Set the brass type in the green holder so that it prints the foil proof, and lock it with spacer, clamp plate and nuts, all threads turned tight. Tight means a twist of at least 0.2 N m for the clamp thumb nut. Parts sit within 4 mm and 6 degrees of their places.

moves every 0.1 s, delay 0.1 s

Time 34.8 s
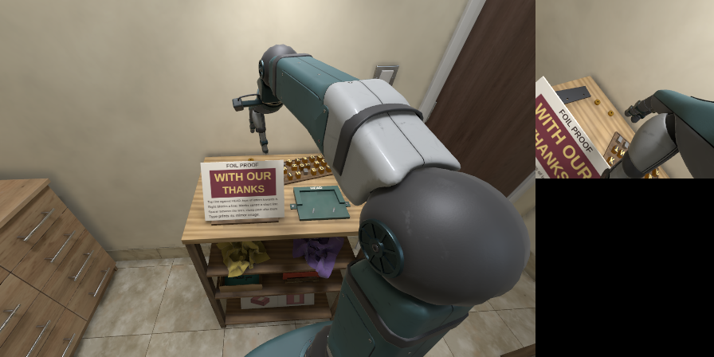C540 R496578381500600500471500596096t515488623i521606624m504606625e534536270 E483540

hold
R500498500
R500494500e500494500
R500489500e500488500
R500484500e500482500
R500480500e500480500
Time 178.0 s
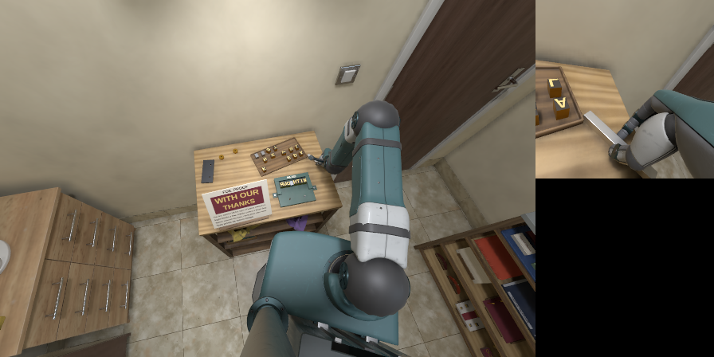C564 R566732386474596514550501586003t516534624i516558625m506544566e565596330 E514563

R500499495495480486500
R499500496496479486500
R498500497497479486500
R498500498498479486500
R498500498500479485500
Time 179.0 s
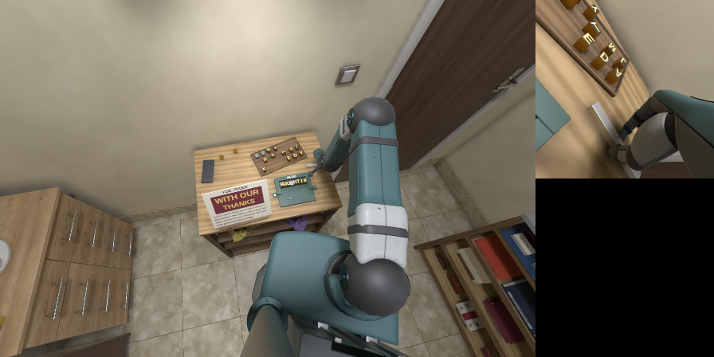C564 R567732382527596505475502597002t516534624i516558625m507544563e561594331 E514563

R499500499501495496500
R500500499
hold
hold
R500494500
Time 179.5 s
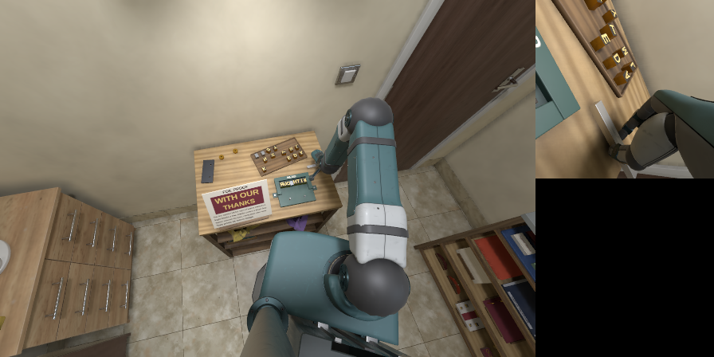C564 R567732382534594510466502594002t516534624i516558625m507544563e560595331 E514563

R500487500
R500476499
R498467497500501501500
R489464485499502503500
R478468471498503506500
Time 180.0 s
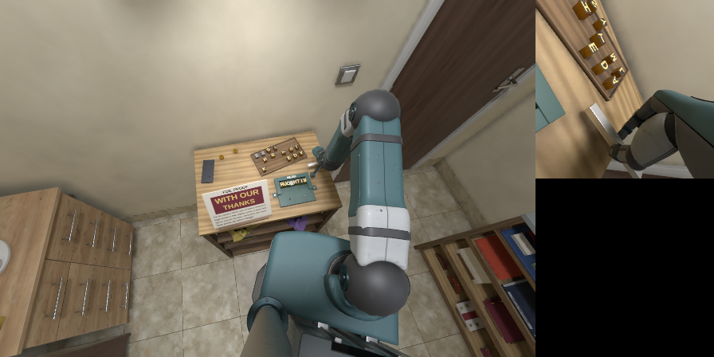C564 R566723382533594510466502594002t516534624i516558625m507544563e560586329 E514563

R468478459497504508500
R463489451497504509500
R460498448497503509500
R460504448497503509500
R463510452497502509500
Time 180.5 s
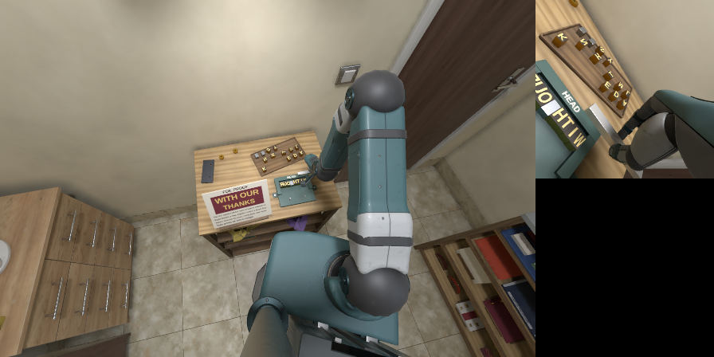C564 R550713360520598504472502596002t516534624i516558625m507544563e551572324 E514563

R468515459497501507500
R478523473498500505500
R488528486
R495525495
R498517499
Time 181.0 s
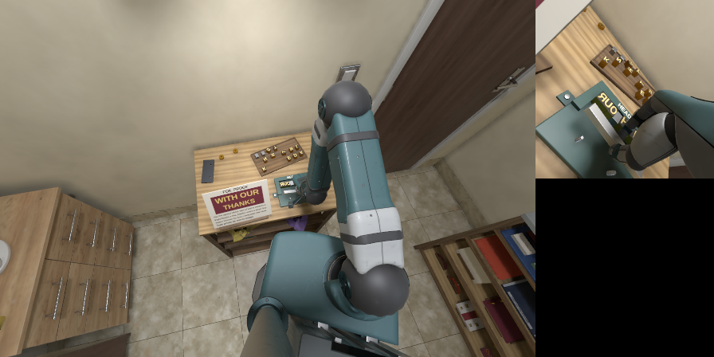C564 R536723342510600501473502596002t516534624i516558625m507544563e541582327 E514563

R499510500
R500506500
R500504500
R500503501
hold
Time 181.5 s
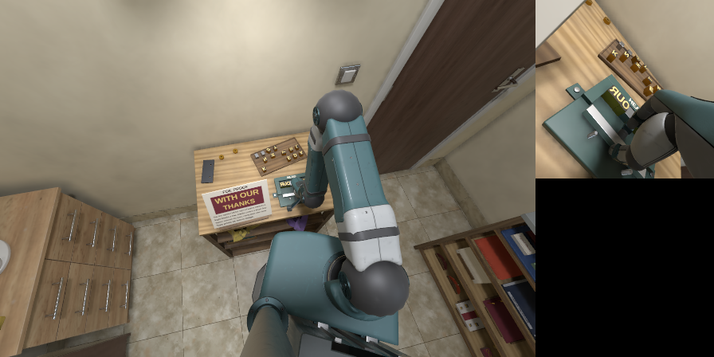C564 R536729341510600500473502596002t515534624i516558625m507544563e540588329 E514563

hold
R498500499500498500500
R495499499501497499500
R496499500
R498499502500499500500
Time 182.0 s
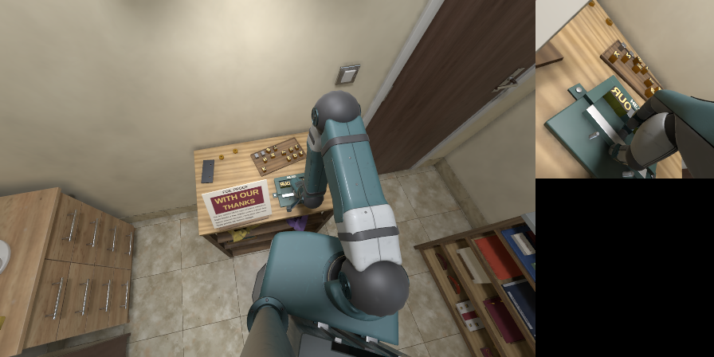C564 R535729341510599501471502596002t515534624i516558625m507544563e539589329 E514563

R499499504
R499500505
R498500505
R498500505
R499500504
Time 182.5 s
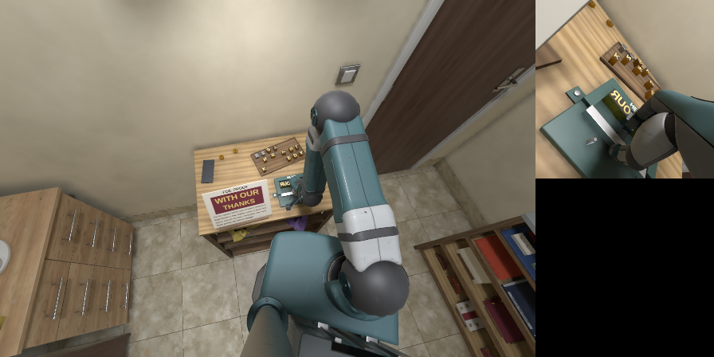C564 R534729343511599501470502595002t515534624i516558625m507544563e539588329 E514563

hold
hold
hold
Rt501505499i500496499
R500501500t501500500i500499500
Rt500498500i500502500
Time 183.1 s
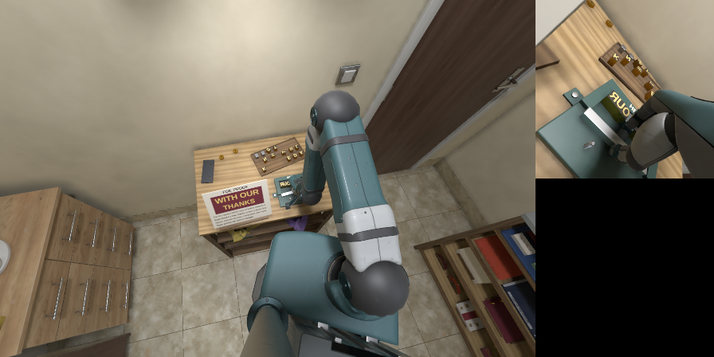C564 R534729344510599501470502595002t514534624i516558625m507544563e538588329 E514563

R500500500t500496500i500504500
R501495500t500490500i499512500m500500502
R501491500501500500500t500480500i499521500m500498504
R501492500504501501500t501483500m500499507
R500495499509502503500t501489500i500511500m500500506
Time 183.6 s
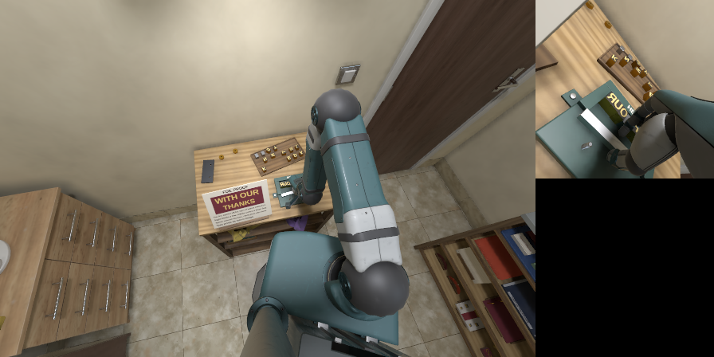C564 R534727344510599502470501595018t514523624i515570625m507544565e539586328 E514563

R501496499513503505500i500504500m500501506
R501496499516504505500m500501504
R501495499516503506500m500500503
R501496500516503506500
R501497500514503505500
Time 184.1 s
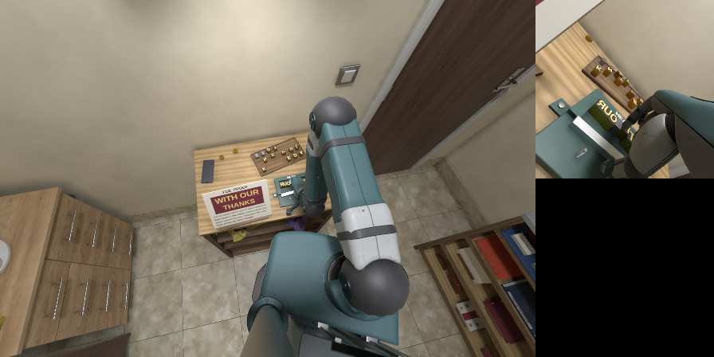C564 R534724345503597524476477594035t515512624i515581625m507544573e539594330 E514563

R501499500511502504500
R501503501507501502500
R500508503504501501500
R499507505
R498502508
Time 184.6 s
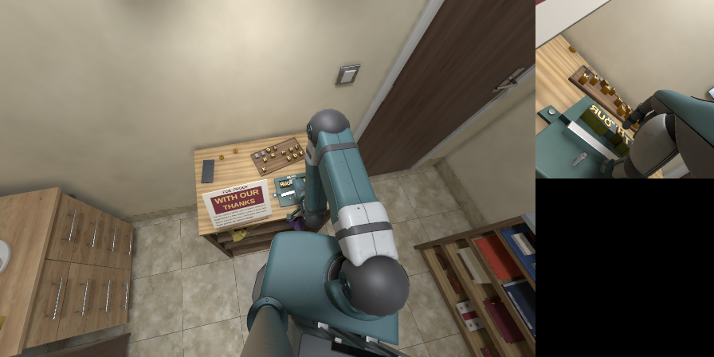C564 R534725346498591540481460590035t515512624i515581625m507543574e539605332 E514563

R498500509500500500500
R498500511
R498500513
R497499513
R497499512t500501500
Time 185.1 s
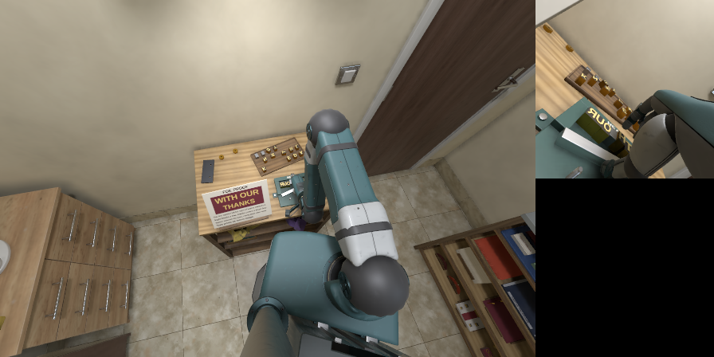C564 R533725351498591541481460590035t515512624i515581625m507543574e539604332 E514563

R498500511
R498500511t501506500
R498501511t501509500
R498501510501500501500t502513501
R498501510t502516501
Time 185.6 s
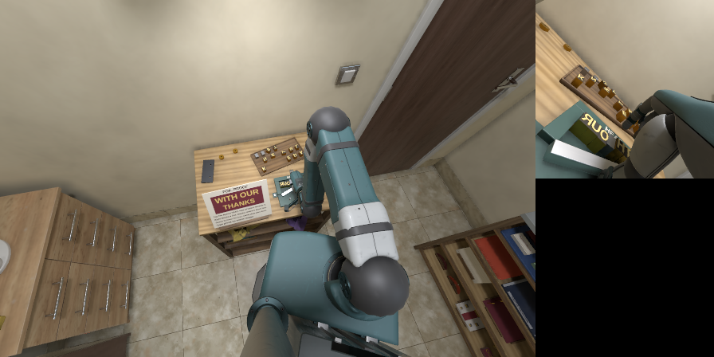C563 R532725356498592540481461590045t513502624i515581625m507543574e539602332 E514563

Rt503520500
Rt504524500
Rt505527500
Rt505529499
Rt506531499
Rt506533498
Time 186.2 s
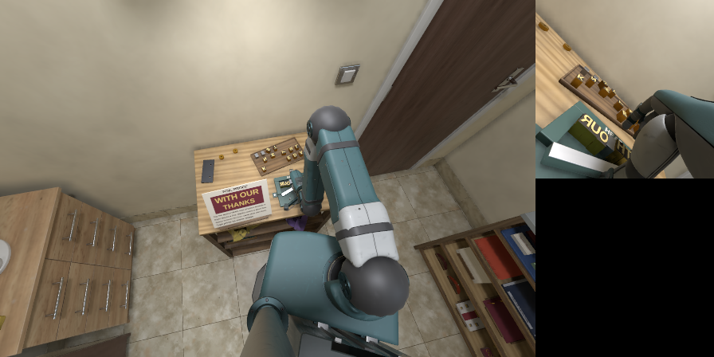C563 R531725357498592539481462590046t512501624i515581625m507543574e539602332 E514563

Rt507534497
Rt507536496
Rt507537496
Rt508538495
Rt508538495
Rt508539495
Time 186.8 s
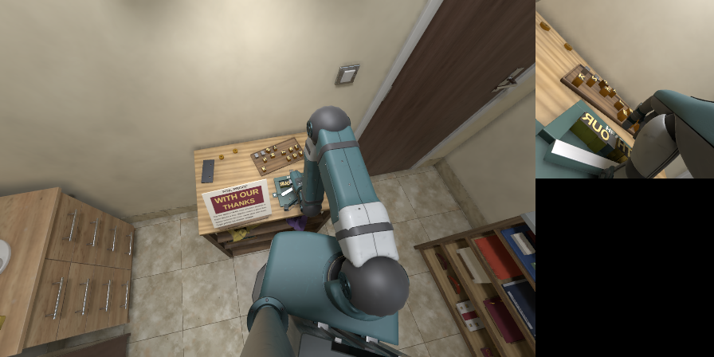C563 R531726356498592538481462591043t513505624i515581625m507543574e538602332 E514563

hold
Rt509539494
Rt509539494
hold
Rt508526498i500497500
R499500508t504508500i500488500
R500500502t503503500i500488500
R501500495t502505500i501500500
R503500488t503510501i501501500m500500499
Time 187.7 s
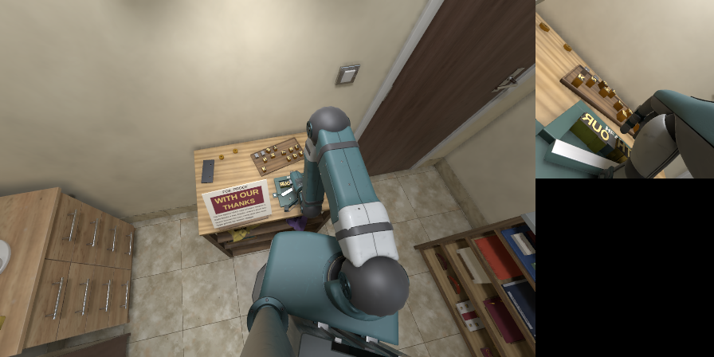C564 R532725355498592540481461590039t513503624i515571625m507543574e539602331 E514563

R504499485t502513500i501498499m500500497
R503496488t501514499i501491498
R501493493499500499500t500511499i500490498m500500497
R499490495498498498500t500505500i499499501m500500503
R496491495495496495500t500499501i499504502
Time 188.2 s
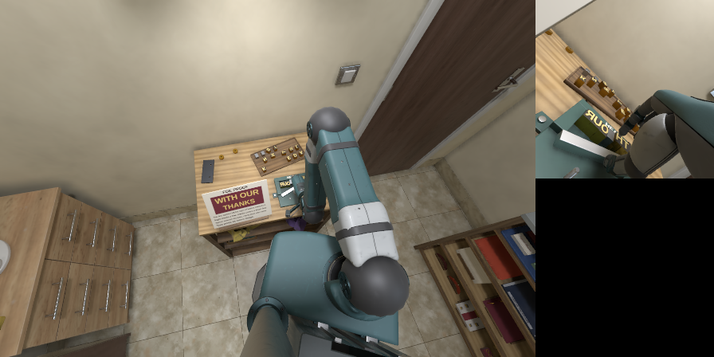C564 R533723349498592540481461590019t515520624i516565624m507543571e539603331 E514563

R492495495492493493500t500503500i500499500m500500502
R490499494489491491500t500504500i500499500m500501501
R488500494488490489500t500505500
R488500494488489489500t500500501i500502500
R489500493489489490500t500503500i500497500m499500500
